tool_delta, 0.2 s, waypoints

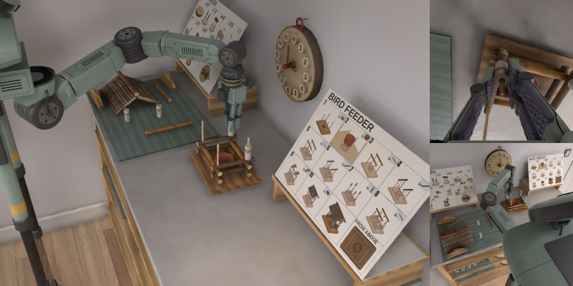R 60 852 1342, 1 100 -2, 58 -2 -81, 18. Base. Camera 982, 0 57 82, 100 -1 0

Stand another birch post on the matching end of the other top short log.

R500500502500500500510 B500500500
